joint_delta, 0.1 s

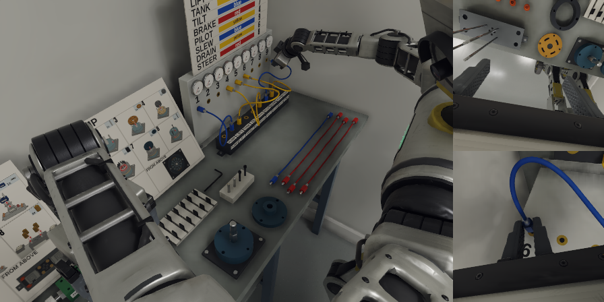R joints 73 57 -78 58 50 -47 9, 637 -559 164, 62 -40 -68, 4 88 -47, 15. L joints -16 118 21 100 117 -89 19, 386 406 317, 0 0 -100, 0 -100 0, 110. Torso joints 435. Base. Camera 117 502 735, 45 -60 -67, -82 -57 -4

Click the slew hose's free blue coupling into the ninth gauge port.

R502487501482498500500485 L499500500499500500500500 B500500500
